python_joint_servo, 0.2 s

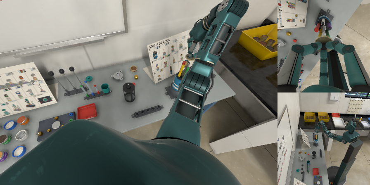R joints -13 67 71 30 -106 150, 631 181 1186, 0 1 -100, -50 -87 0, 12, tips 0 -14 152, 13 7 152, -12 7 152. Torso joints 712. Base. Head 43 57. Camera 81 47 1593, 40 37 -84, 68 -74 0
arm.servo_j([-0.226, 1.172, 1.234, 0.518, -1.847, 2.610])
arm.gripper.move(0.012)
arm.move_thumb(0.000, -0.014, 0.152)
arm.move_index(0.013, 0.007, 0.152)
arm.move_middle(-0.012, 0.007, 0.152)
torso.move(0.712)
base.move(0.000, 0.000, 0.000)
head.move(0.743, 0.999)

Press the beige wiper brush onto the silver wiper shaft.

arm.servo_j([-0.227, 1.170, 1.239, 0.516, -1.847, 2.610])
arm.gripper.move(0.001)
arm.move_thumb(0.000, 0.003, 0.142)
arm.move_index(-0.011, -0.006, 0.136)
arm.move_middle(0.012, -0.007, 0.136)
